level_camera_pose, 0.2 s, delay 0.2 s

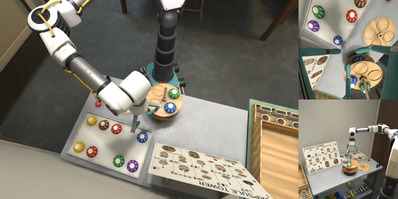R -48 736 243, 0 100 0, 27 0 96, 50, tips 0 -31 170, 27 16 170, -27 16 170. Base. Camera 879, -1 91 41, 100 1 0
R488684311500600500527500596050t500500500i500500500m500500500 B500500500

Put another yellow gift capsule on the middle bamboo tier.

R461691302500600499558501581049t500500501
